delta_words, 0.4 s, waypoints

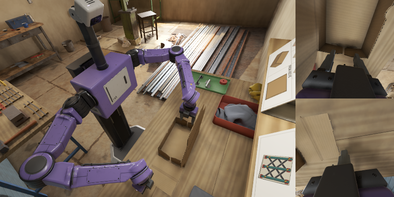R -106 772 174, 1 100 0, -53 0 -85, 0. L 155 735 511, -1 100 0, -84 -1 54, 60. Base. Camera 815, -9 71 70, 99 13 0

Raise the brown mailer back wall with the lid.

R right 9 down 23 away 1 tipaway 0 open 1 L right 2 down 13 near 2 tipaway 0 close 1 B500500500
